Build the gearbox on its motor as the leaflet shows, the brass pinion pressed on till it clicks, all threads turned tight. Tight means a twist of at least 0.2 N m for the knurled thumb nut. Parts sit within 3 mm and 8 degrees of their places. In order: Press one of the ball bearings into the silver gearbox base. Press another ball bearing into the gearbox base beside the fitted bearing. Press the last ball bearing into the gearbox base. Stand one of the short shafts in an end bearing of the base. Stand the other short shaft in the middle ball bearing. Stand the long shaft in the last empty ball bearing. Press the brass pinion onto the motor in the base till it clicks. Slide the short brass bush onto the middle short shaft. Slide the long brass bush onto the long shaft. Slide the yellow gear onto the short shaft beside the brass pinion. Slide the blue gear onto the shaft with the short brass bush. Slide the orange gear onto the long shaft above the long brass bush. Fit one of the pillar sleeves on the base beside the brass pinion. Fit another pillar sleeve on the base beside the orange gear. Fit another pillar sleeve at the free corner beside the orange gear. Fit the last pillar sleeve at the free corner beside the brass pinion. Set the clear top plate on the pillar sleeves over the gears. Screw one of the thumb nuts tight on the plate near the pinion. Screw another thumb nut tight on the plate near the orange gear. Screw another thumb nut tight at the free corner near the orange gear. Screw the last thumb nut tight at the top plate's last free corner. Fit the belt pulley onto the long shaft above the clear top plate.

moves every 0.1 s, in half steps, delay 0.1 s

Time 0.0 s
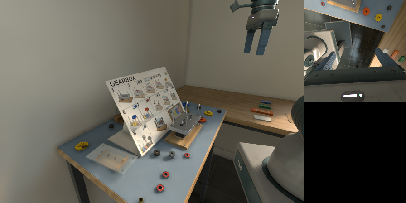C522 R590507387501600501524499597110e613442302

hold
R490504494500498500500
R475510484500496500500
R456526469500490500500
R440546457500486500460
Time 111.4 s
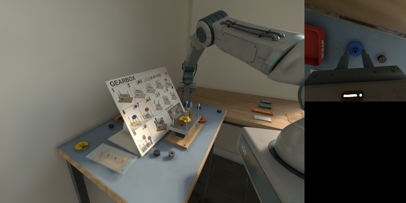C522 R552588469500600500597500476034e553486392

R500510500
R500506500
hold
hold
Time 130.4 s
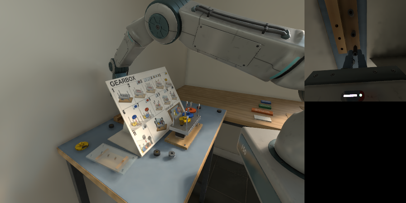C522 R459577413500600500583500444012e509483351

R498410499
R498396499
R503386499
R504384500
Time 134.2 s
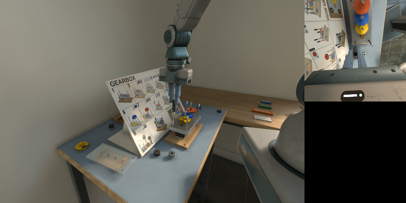C522 R518551378500600500583500444012e551431323

R501510503499500502500
R502510504495500504500
R502508504495500504500
R502508504495500504500
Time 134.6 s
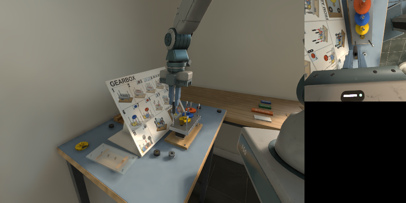C522 R519553378499600498583500444012e550432325

R502508501
R502510501
R500508500503500499500
R498508499504500498500
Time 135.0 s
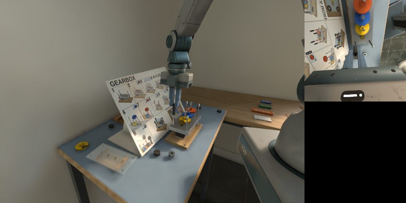C522 R519555378497600496583500444012e549433326

hold
R500502500
hold
hold
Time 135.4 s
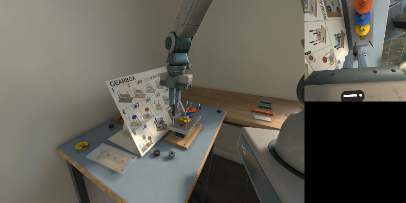C522 R519556378498600498583500444012e548433326

R498516499502500497500e482508495
R497534498505500496500e468516498
R497548498505500496500
R500552500
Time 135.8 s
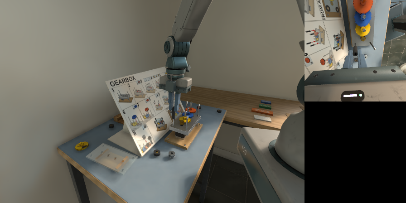C522 R518560378500600500583500444012e545435326

R500542500
R500528500
R500512500
hold
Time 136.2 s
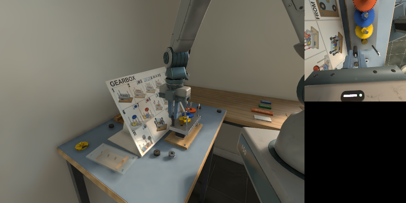C522 R518567378500600500583500444012e540438329

hold
hold
R500500500500500500510
hold
hold
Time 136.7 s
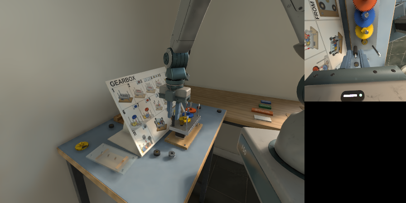C522 R518568378500600500583500444022e540439329

hold
R500488500
R500468500
R496440502
R489416510
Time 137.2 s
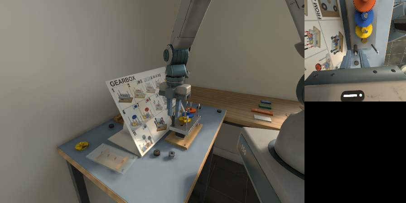C522 R518564378500600500583500444022e541437328

R478404524500500500509
R464406538
R453410551
R447412556
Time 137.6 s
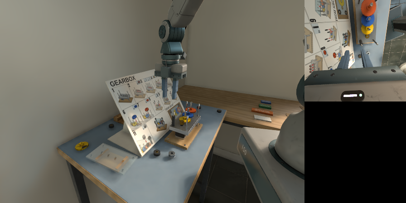C522 R513545383500600500583500444031e549433323

R443416559
R440420561
R433430564
R426440567
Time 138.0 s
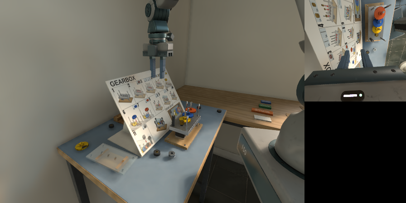C522 R501527395501600500583500444031e545435326

R419454567
R412468567
R406488568
R404504569
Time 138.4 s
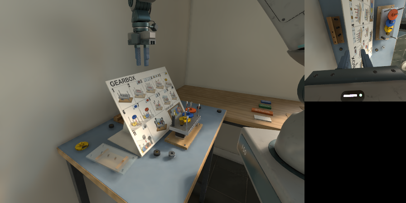C522 R485518409501600500583499444031e534444335

R411530564
R426558557
R450586541
R475604524
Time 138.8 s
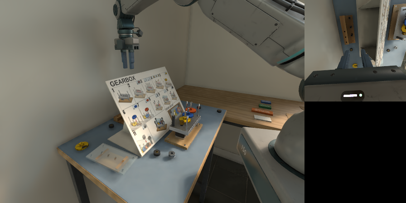C522 R468526421501600500583499444031e522462350

R494614510
R501618503
R501616503
R501614503
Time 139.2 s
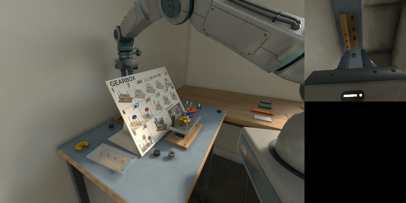C522 R466549423501600500583500444031e517471354

R502600501e480540506
R501586498e481536504
R498568499e487530506
R500554500e491524506
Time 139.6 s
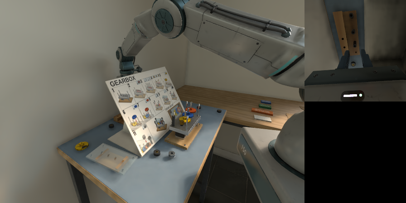C522 R466568423501600500583500444031e513479355

R502536501e495516504
R500518500e497508501
R500506500e499504502
Re500502500
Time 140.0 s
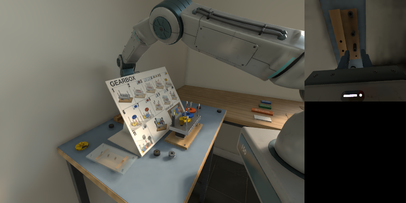C522 R466575423500600500583500444031e512483356

hold
hold
hold
R498510499
R497522498
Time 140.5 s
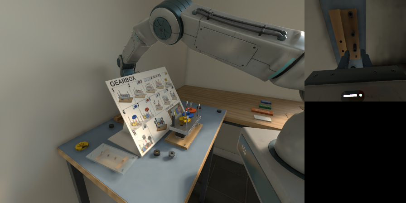C522 R466575423500600500583500444031e512483356

R497530498
R498528499
R500522500
R500514500
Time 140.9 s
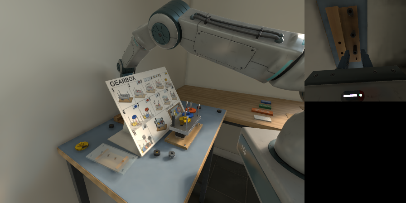C522 R466581423500600500583500444031e511486357

hold
R500502500
R500500500500500500469
hold
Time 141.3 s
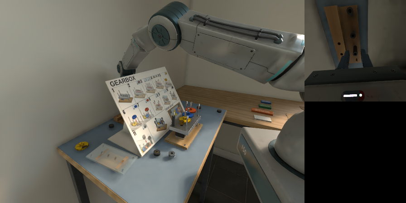C522 R466582423500600500583500444031e511487357

hold
hold
R502498501
R500480500
R500460500
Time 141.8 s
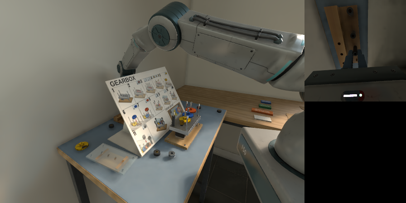C522 R466582423500600500583500444012e511487357

R500442500
R500432500
R500418500
R500404500
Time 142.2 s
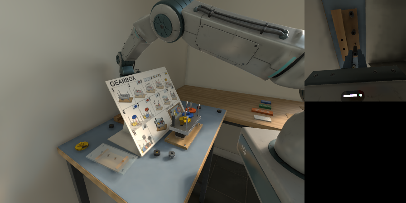C522 R466570423500600500583500444012e513482356

R500394500
R502390501
R511390505
R522390507
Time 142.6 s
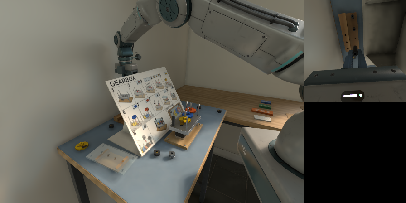C522 R466548423500600501583500444012e516473354

R531392511
R535394513
R541398510
R552404505
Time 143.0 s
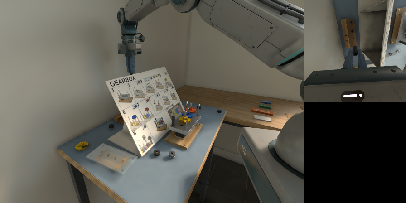C522 R472526425500600500583500444012e522465354

R568416494
R582432484e542434460
R594458472
R600486467
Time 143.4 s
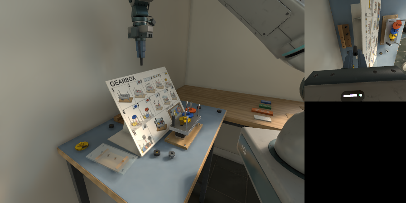C522 R487510424500600501583500444012e530453349

R600518467
R598538470
R592554471
R590562475500500500500
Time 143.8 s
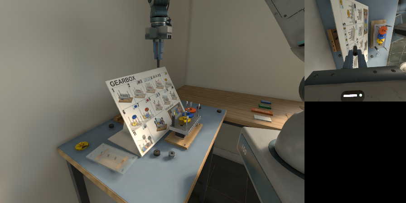C522 R507515417500600500583500444012e541441339

R586568474
R582572476
R579576477
R578578479
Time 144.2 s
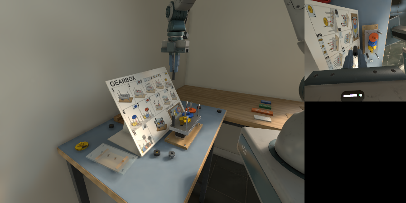C522 R524529412500600500583500444012e549435336

R570578480
R559576483
R538562489
R520544494
